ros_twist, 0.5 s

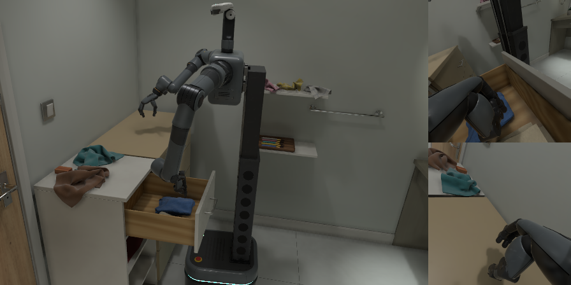R 518 -170 1083, -2 0 -100, 94 33 -2, 47, tips 17 15 124, 26 78 125, 6 79 125, -15 79 121. L 197 401 885, -29 5 -96, 14 99 1, 0, tips 23 -44 81, 23 -47 124, 6 -44 75, -13 -40 67. Base. Camera -30 1776 1735, 6 -92 -38, -99 -9 5

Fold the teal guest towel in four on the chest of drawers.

right_twist: {linear: {x: 0.037, y: 0.207, z: -0.016}, angular: {x: 0.02, y: -0.06, z: -0.06}}
right_gripper: {position: 0.047}
right_thumb: {thumb_x: 0.000, thumb_y: 0.000, thumb_z: 0.000}
right_index: {index_x: 0.000, index_y: 0.000, index_z: 0.000}
right_middle: {middle_x: 0.000, middle_y: 0.000, middle_z: 0.000}
right_ring: {ring_x: 0.000, ring_y: 0.000, ring_z: 0.000}
left_twist: {linear: {x: 0.073, y: -0.007, z: 0.148}, angular: {x: 0.00, y: -0.11, z: 0.22}}
left_gripper: {position: 0.000}
left_thumb: {thumb_x: 0.000, thumb_y: 0.000, thumb_z: 0.000}
left_index: {index_x: 0.000, index_y: 0.002, index_z: 0.000}
left_middle: {middle_x: 0.000, middle_y: 0.000, middle_z: 0.000}
left_ring: {ring_x: 0.000, ring_y: 0.000, ring_z: 0.000}
cmd_vel: {linear: {x: 0.000, y: 0.000}, angular: {z: 0.000}}
